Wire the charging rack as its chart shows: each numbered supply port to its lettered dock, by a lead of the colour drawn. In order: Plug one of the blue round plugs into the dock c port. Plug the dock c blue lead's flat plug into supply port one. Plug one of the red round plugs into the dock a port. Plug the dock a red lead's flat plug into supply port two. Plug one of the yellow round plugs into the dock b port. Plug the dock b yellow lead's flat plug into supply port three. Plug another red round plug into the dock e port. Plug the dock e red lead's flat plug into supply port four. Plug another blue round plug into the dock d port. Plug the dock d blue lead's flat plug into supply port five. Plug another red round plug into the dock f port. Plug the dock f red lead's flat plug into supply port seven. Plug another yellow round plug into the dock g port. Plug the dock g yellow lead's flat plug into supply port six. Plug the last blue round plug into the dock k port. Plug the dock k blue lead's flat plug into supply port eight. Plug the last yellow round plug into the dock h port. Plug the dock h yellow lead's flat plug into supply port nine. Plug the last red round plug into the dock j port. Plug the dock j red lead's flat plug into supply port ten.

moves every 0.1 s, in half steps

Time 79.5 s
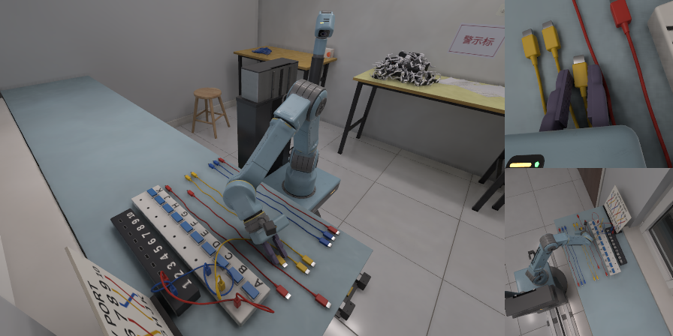C537 R525637332549560436421499438019e546562413

R501508499503500500481
hold
hold
hold
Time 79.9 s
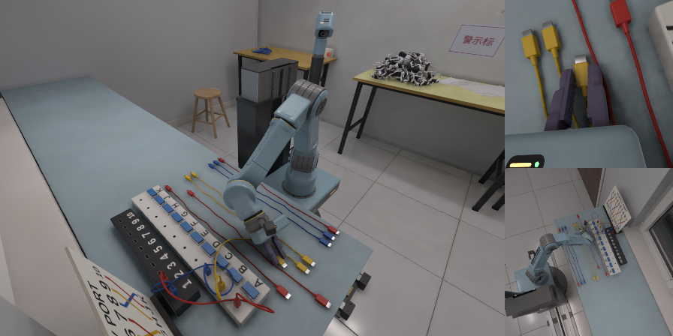C537 R525637332549560437421499438015e547562413

R503506497
R503500497
R501490499
R500474500500498503500
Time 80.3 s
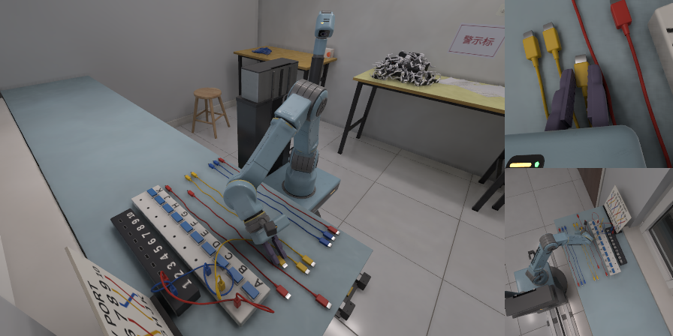C537 R525636331549560437421500438015e547562414

R497458500499494507500
R493450499500488514500
R487448499502484521500
R484444499502480527500
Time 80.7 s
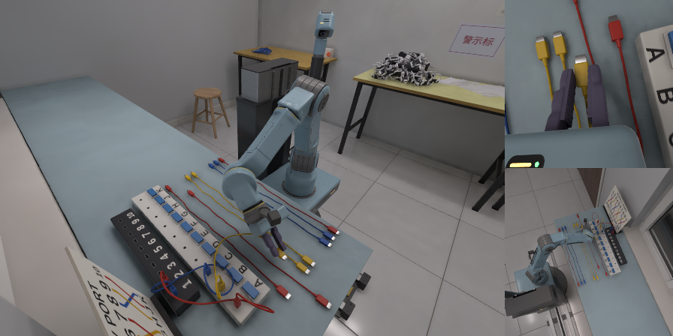C537 R524626331548565441427492432015e549559417

R484444499502478530500
R484444499502476530500
R482444499502476530500
R482444499502478530500
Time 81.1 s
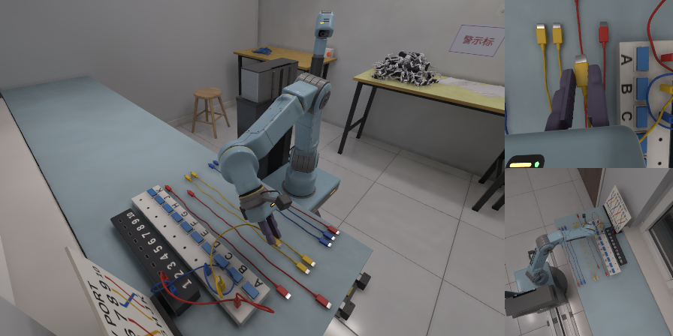C537 R520613331541576450444478420015e550558418

R483448497502478530500
R476456496502478530500
R465468493502478530500
R452482492502478530500
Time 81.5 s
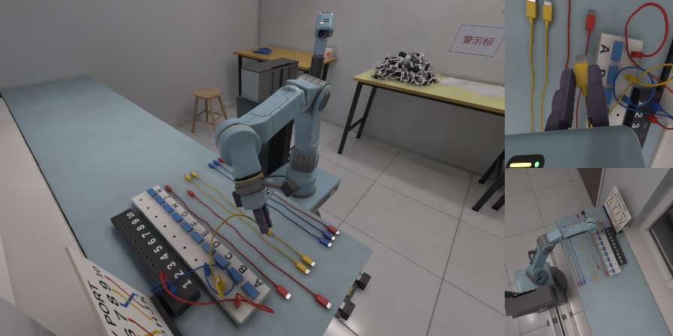C537 R514604331530585457464469412015e549560416

R445494491502478530500
R439500488502476530500
R436502488502478530500
R436504488502478530500
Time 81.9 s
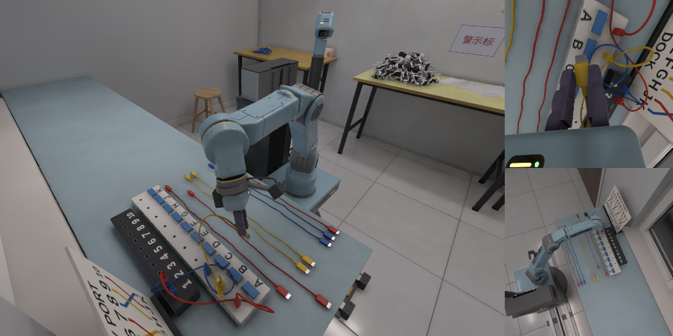C537 R501603328517591463488465407015e543565410

R438502489500478531500
R439502488500478531500
R438500489502478530500
R436500488502478530500
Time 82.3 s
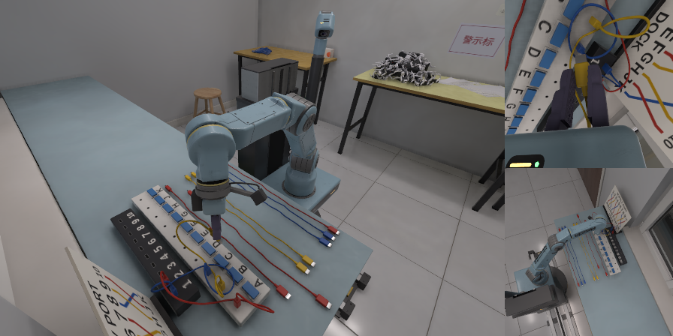C537 R488603326502594466512466407015e537570405

R436500488502478530500
R438500487500476531500
R438500487500476531500
R438498487500478528500
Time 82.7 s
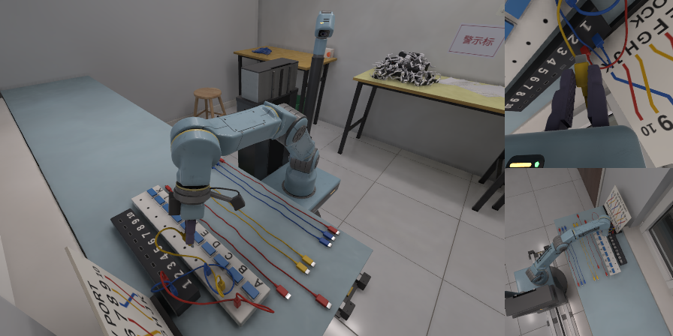C537 R474603323486593465536472411015e531576401

R438500487500478528500
R439504488500478531500
R446506489500478531500
R460520492502478530500
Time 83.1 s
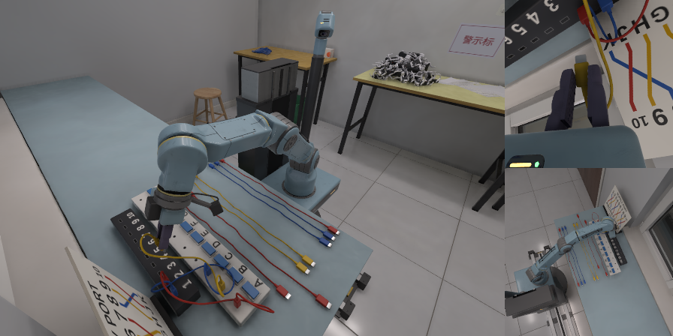C537 R461604320472588463556483419015e526582399

R476534493500480528500
R490542496500480528500
R499548499502482524500
R503550500500488517500
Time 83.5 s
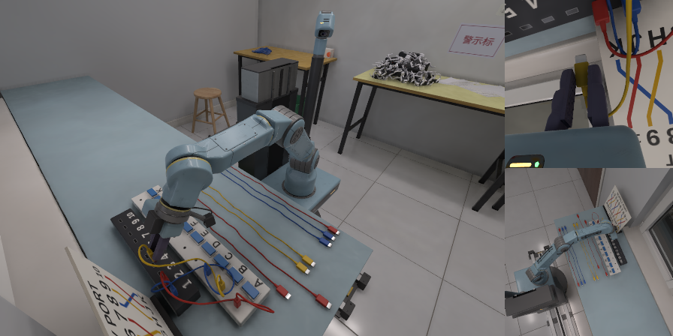C537 R457613319461582458570497429015e531576402

R503548500
R501536501500498503500
R501522501
R501510501
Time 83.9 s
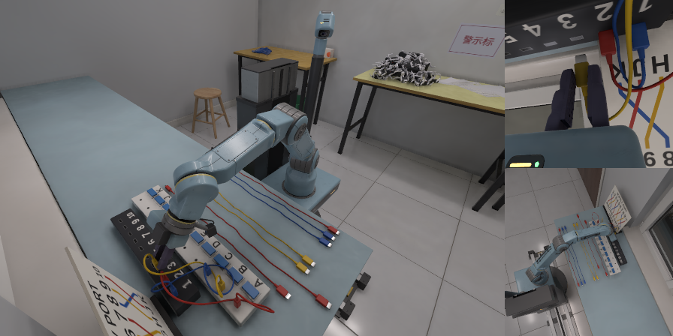C537 R457621319459580457572500431015e532575402

R500504500
hold
hold
R499508501
